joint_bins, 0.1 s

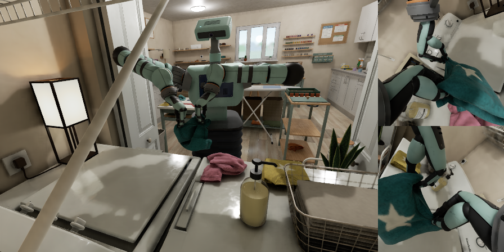R joints 112 76 -107 122 96 -42 45, 447 -161 222, 1 0 -100, 78 63 0, 0, tips 13 27 104, 18 38 104, 4 39 105. L joints 91 32 -69 112 88 -90 92, 403 -77 223, 0 0 -100, -81 59 0, 2, tips 14 -32 105, 20 -45 106, 4 -47 105. Torso joints 341. Base. Camera 1126 -58 470, -93 -10 -35, -8 99 -6

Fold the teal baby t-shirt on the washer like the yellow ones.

132 118 129 131 116 118 165 0 128 128 128 128 128 128 128 128 128 121 139 134 132 133 136 105 0 128 128 128 128 128 128 128 128 128 128 128 128 128
